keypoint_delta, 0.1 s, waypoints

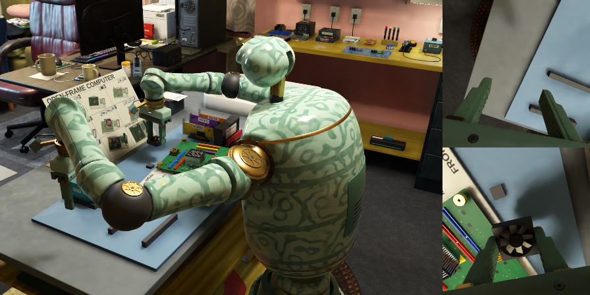R -217 678 1452, -1 100 1, -80 -1 59, 46. L -333 591 933, 0 100 0, 32 0 95, 63. Base. Camera 1595, 1 44 90, 100 -2 0

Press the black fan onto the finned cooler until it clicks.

R553478475498499511507501487 L500500500500500499501499499 B500500500
